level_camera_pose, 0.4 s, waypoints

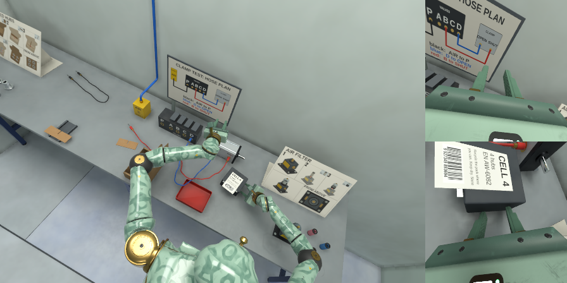R 396 1160 453, -28 73 63, 48 -46 75, 42. L 193 844 677, 32 18 93, 94 -19 -29, 34. Base. Camera 2064, 14 83 54, 99 -17 0
R599790363472573563548454575042 L548711419532518593594481471034 B500500500

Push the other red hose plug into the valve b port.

R597790364472573563548454575042
